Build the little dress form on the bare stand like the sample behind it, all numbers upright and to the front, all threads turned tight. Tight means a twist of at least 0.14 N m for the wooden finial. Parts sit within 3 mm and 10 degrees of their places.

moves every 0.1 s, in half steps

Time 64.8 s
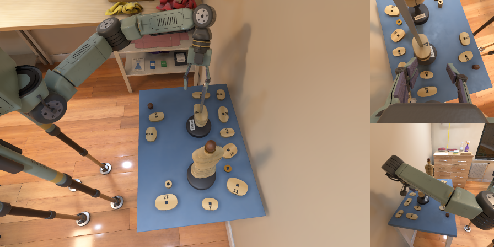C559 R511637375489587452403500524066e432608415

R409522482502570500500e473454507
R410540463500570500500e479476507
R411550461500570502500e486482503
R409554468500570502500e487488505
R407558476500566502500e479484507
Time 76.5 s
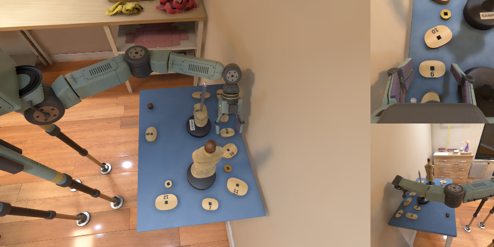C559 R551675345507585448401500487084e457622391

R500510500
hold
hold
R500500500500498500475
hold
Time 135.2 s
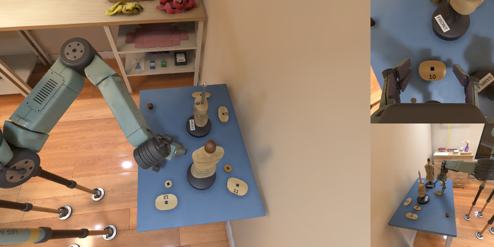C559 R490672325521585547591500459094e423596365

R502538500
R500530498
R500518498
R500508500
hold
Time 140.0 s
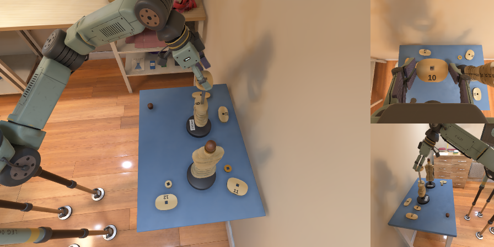C559 R517602353552585505509500400074e409593371

R500518500
R500520500
R500520500
R500520500
R500522500
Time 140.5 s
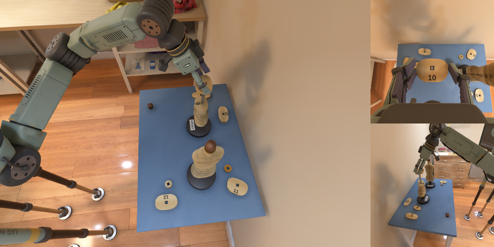C559 R517607353552585505510500400074e408597372

R500530500
R500542500
R500554500
R500564500
R500570500
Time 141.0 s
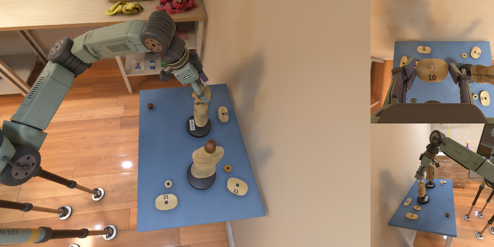C559 R517619353552585505510500400074e406603375

R500564498
R500550500
R498536500
R500522500
R500510500
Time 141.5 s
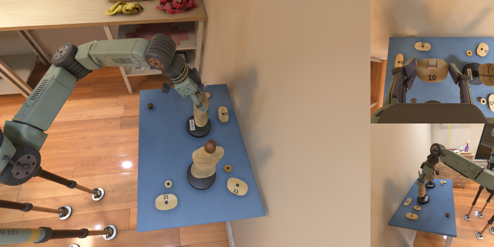C559 R517631353552585505510500400074e404609377

hold
hold
R500502500500500500514
hold
hold
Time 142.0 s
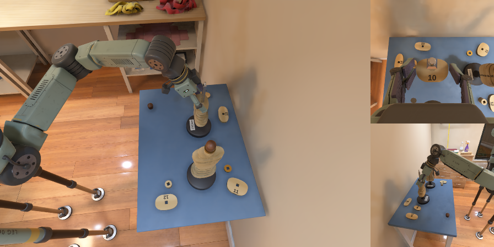C559 R517632353552585505510500400082e404610377

hold
hold
hold
R498498499
R483492498
R466482496500498500500
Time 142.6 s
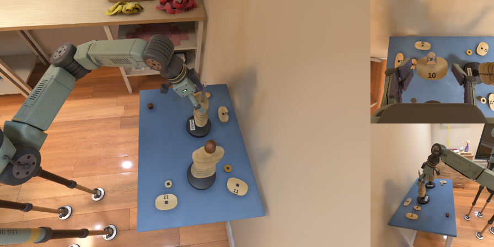C559 R515631353552585505510500400089e403609377

R447470495500494500500
R434466494500490500509e454484508
R418472494500486500500e442486509
R409486492500482502500e435494511
R420510494500484502500e438504510
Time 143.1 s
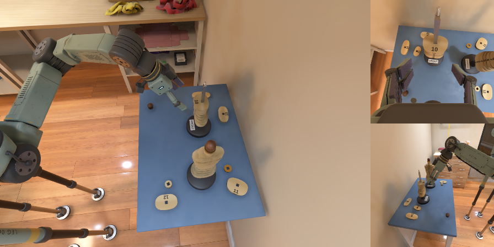C559 R495624351552585511521500402090e389606380

R441532495498488500500
R460536498
R473528499499498502500
R485514498
hold
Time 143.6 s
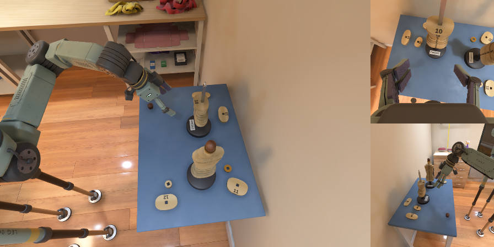C559 R487631351551585513525499403098e380610381

hold
hold
B499499500
B495494500
B490487500
B485480500
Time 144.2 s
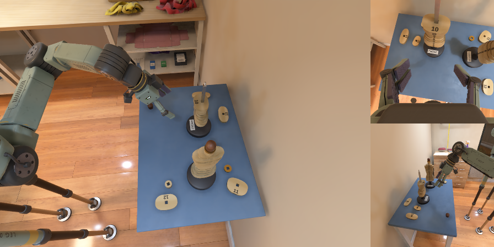C559 R487631347551585512525499403098e380610378

B480473500
B475468500
B471463500
B470461500
B469459500
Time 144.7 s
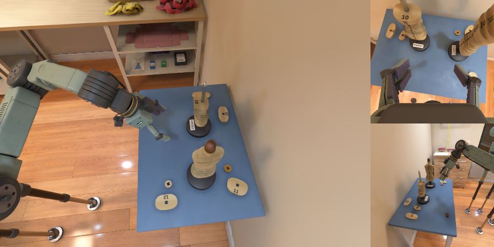C559 R483631324551585513525499403098e377610357

B468458500
B468459500
B469461500
B472464499
B476468499
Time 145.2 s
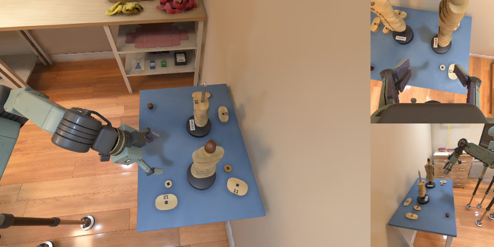C559 R479631298551585513525499403098e373610330

B479472500
R500500500 B484479500
B489486500
B494493500
hold
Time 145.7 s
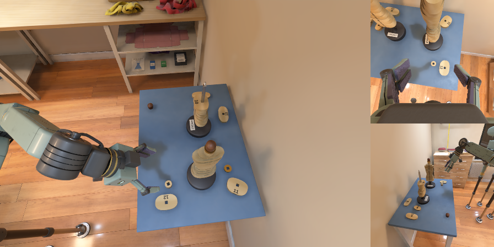C559 R477631287551585513525500403098e371610318

hold
hold
hold
hold
R509504485
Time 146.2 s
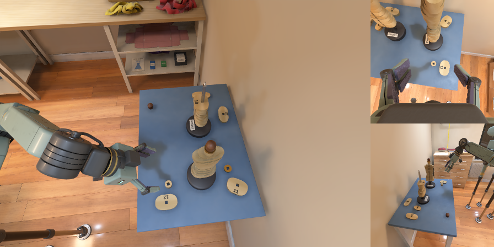C559 R477631288551585513525499403098e371610318

R521508468
R533512452502496500500
R545514441502492500500
R554520430500484500500
R563522426500478500500
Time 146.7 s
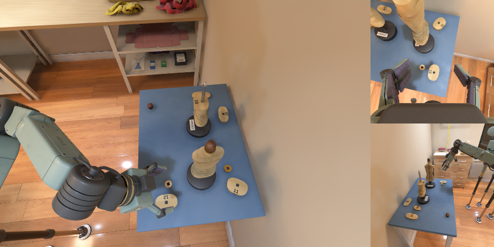C559 R487634275550585516531500405098e385605315

R572524428500474500500
R578526434500472500500e614482454
R581528444500470498500e612492446
R582528456500470498500e603498442
R586528474501470498500
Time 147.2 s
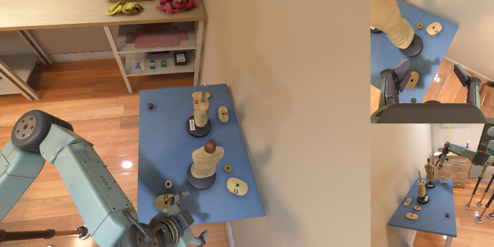C559 R509642258543586529557500418098e414600302

R589530492502468500500
R588530512500468500500
R588530529500468498500
R584532544500468498500
R578532554500468498500
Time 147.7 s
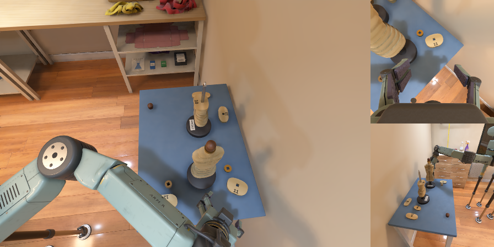C559 R532650263532586541578500438098e433603286

R575534565501470498500
R571536568501472498500
R566540572500474500500
R560544571500478500500
R545546561501484498500
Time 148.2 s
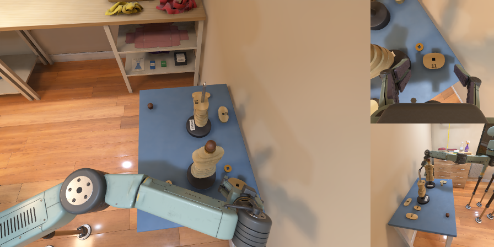C559 R549660280521586547591501458098e446610270

R533546547501488498500
R521540532
R509534518
R502518510
hold
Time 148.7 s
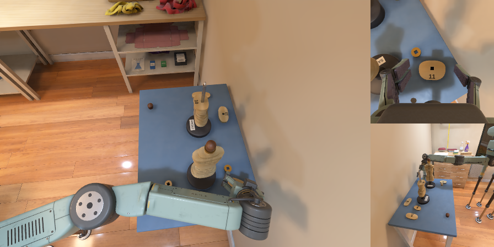C559 R553667285520585548592500461098e450616263

hold
R500502502
hold
hold
R500518500
R500534502
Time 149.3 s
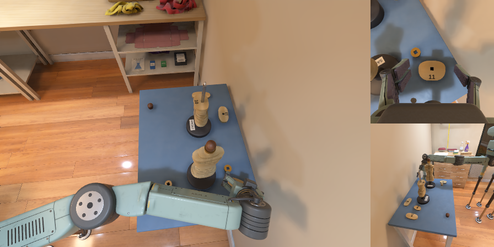C559 R553668286520585548592500461098e450617263

R499542502
R499538502
R500530500
R500520500
R500510500
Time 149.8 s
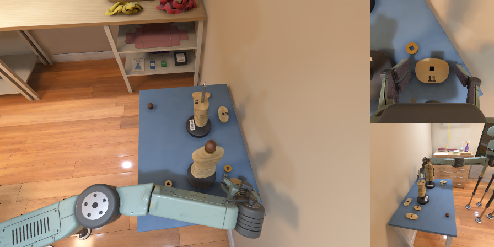C559 R553678286520585548592500461098e450621264

hold
hold
R500500500500500500475
hold
hold
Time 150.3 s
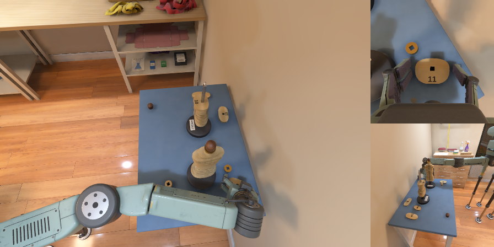C559 R553678286520585548592500461089e450622264

hold
hold
hold
hold
hold
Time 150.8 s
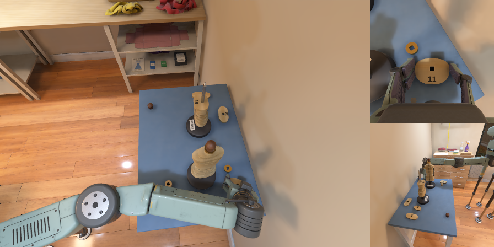C559 R553678286520585548592500461078e450622264

hold
hold
R493488489
R486474477
R476456469
R466446465e480472536
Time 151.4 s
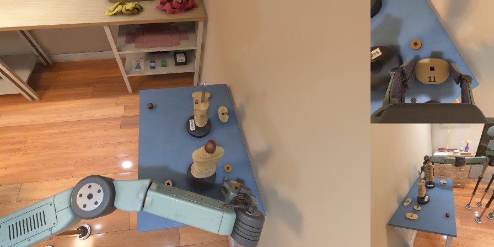C559 R550673282521585549592500461078e448618268

R454434466
R446422466
R439414472
R434412476
R431412481
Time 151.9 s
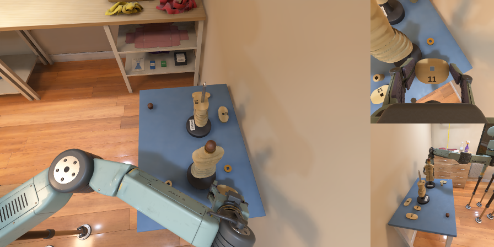C559 R534651274521585548592499461078e440606280

R430412485
R430412491
R429412496e458456529
R428414500
R427414506
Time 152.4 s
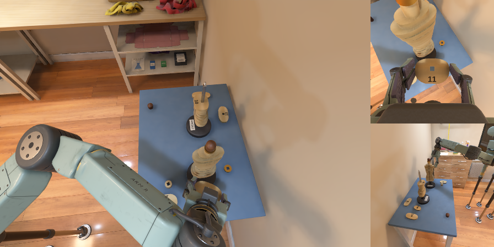C559 R515628272521585548592499461078e428594289

R425418515
R425420523
R425426538
R427434552
R436458572e431492538
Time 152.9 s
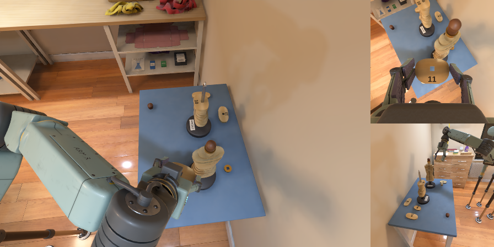C559 R496609282521585548592499461078e412584296

R445478591e430508543
R461510599
R475530602
R485552595
R493564586500500500500
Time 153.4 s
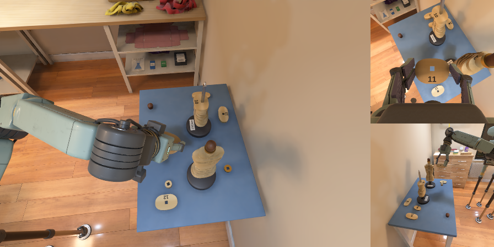C559 R488616307520585548592500461078e396589307

R498578581
R502584572
R504592563e481556523
R503596553e487558520
R503604545e488558518
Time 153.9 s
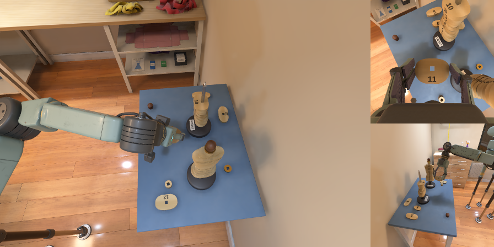C559 R489639324520585548592500461078e390602313

R504604538e493556514
R503602528
R503596520
R503582512
R501566506
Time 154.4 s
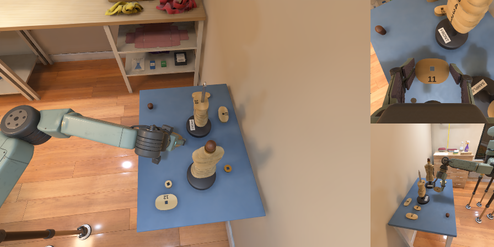C559 R490664330520585548592500461078e389615316

R500548502
R500534500
R500518498
hold
hold
hold
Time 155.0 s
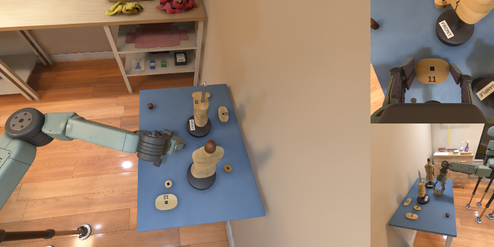C559 R490670330520585548592500461078e388619316

hold
hold
R500498502
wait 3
R500512500
R500524500
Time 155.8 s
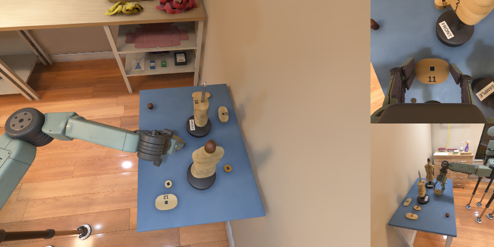C559 R490671330520585548592500461078e389619316

R500532500
R500532500
R500526500
R500516500
R500508500
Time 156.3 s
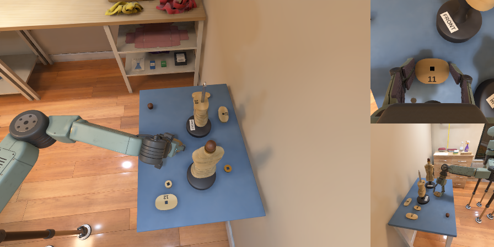C559 R490678330520585548592500461078e389622316

R500502500500500500513
hold
hold
hold
hold
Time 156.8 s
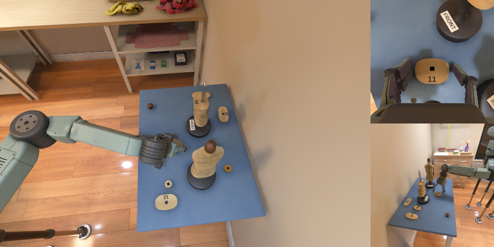C559 R490678330520585548592500461092e389622316

R500494500
R500488500
R500478500e502494500
R500474500e502494500
R500472500
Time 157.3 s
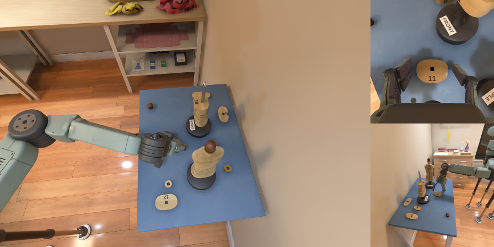C559 R490674330520585548592500461092e389621316

R498476500
R498484500
R500494500
hold
hold
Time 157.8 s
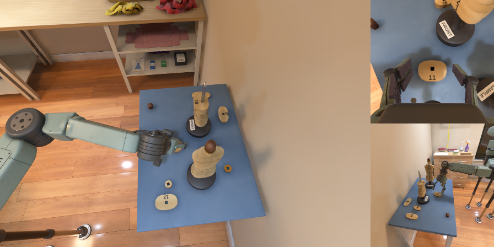C559 R490670330520585548592500461092e388619316

R500490500495492497484
R500480500490482494500
R500476500483470490500
R500476500476458486500
R500476500471444483500
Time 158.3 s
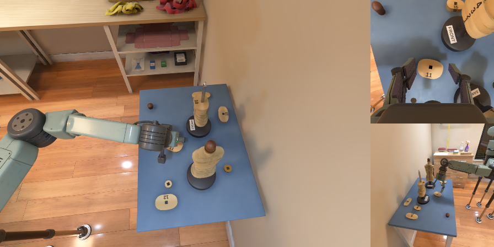C559 R490665330517590540598488487076e390619316

R500476500467436484500
R502476500467432486500e529510493
R502480500466428488500
R500496500469426491500
R500514500470426495500
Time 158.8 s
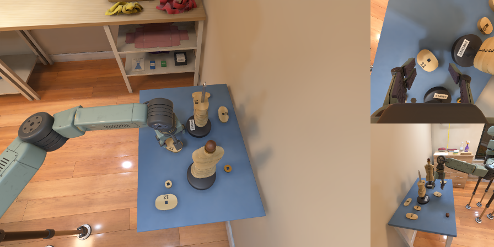C559 R490662330507598519583483553076e397621314

R500522500472428497500
R500522498477434500500
R498522499480442503500
R500522498485452504500e513500495
R500520500490466502500e508494498
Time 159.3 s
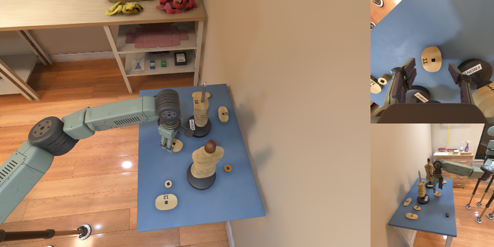C559 R490668330500600502544498590076e402624312

R500514500494480501500
R500508500496490501500
hold
hold
hold
R500516500
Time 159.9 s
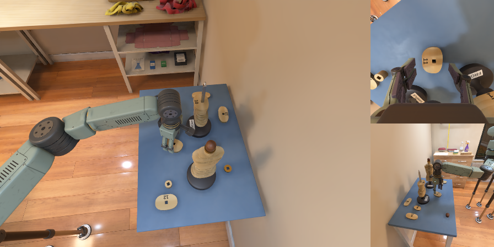C559 R490669330500600500538500592076e403624312

R500534500500502500500
R500544500
R500538500
R500528500
R500518500
